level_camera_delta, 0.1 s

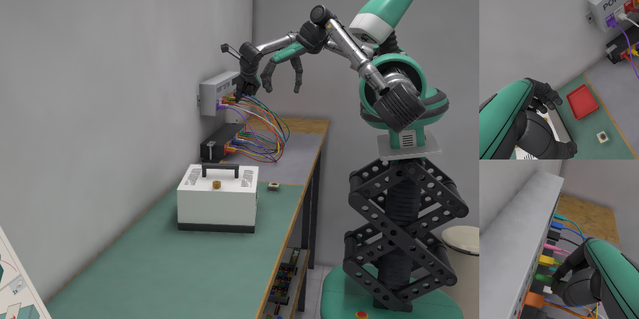R -4 339 1803, -35 93 10, 37 4 93, 0, tips 13 41 123, 16 54 126, 7 44 63, -10 41 56, -22 41 52. L 127 230 1405, 0 100 0, 98 0 -22, 61, tips 15 -9 125, 21 -85 126, 4 -85 125, -12 -86 122, -27 -87 110. Base. Camera 538, 0 30 95, 100 -1 0

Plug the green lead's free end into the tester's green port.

R492500502500502501501t506535481i508461477m500502499r500501500l500501499 L499500500500500500501t500500500i500501500m500500500r500500500l500500500 B500500500
